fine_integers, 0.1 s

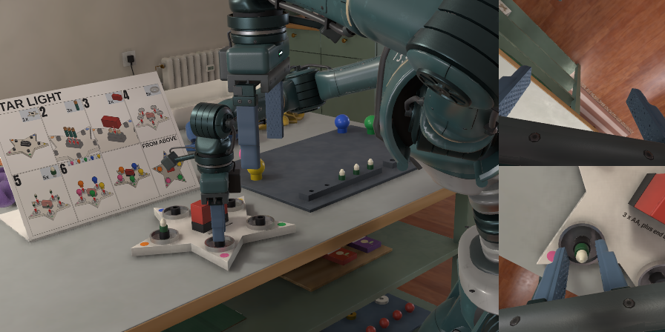R 450 -19 52, 0 0 -100, 25 -97 0, 32. L 269 318 329, 0 0 -100, 0 100 0, 110. Base. Camera 71 1070 562, 26 -91 -32, -96 -26 -5
44956,-1939,5216,-31162,-3910,-54,3152,26853,31835,32895,3,31413,6,11000,0,0,0

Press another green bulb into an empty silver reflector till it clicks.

44930,-1981,6316,-31159,-3918,-49,3152,26848,31833,32896,4,31413,3,11000,-8,2,2
